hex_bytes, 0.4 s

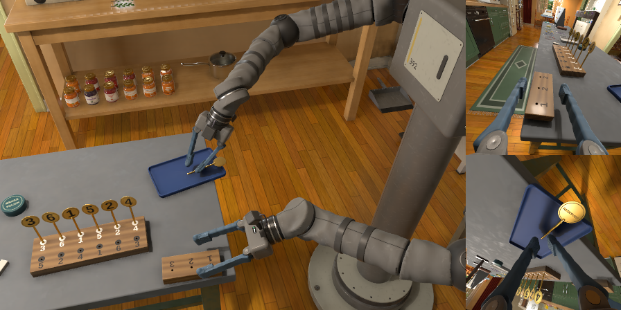R -128 836 831, -46 86 -21, 84 34 -42, 18. L -86 817 512, -93 34 -15, -16 0 99, 74. Camera 1693, -1 69 72, 100 2 0

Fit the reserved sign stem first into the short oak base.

8A98637947F7805E1EDAD74280586E80080080066E
